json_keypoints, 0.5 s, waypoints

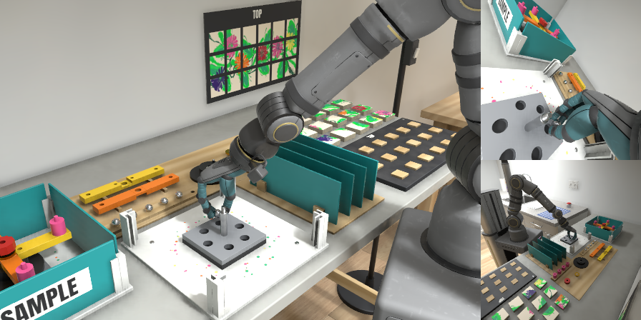R 471 106 41, 0 0 -100, 100 8 0, 9, tips 12 28 105, 20 48 105, 5 50 105. Base. Camera 133 714 478, 39 -81 -43, -90 -43 0
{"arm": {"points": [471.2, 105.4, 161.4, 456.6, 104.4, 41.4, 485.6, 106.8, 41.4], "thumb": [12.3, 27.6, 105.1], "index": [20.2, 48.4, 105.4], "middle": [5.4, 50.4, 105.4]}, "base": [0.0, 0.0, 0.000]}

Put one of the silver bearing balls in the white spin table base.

{"arm": {"points": [468.3, 106.5, 151.5, 457.9, 105.9, 31.5, 477.8, 107.5, 31.5], "thumb": [12.8, 35.3, 103.0], "index": [19.6, 44.3, 104.0], "middle": [5.2, 45.9, 103.6]}, "base": [0.0, -0.1, 0.000]}
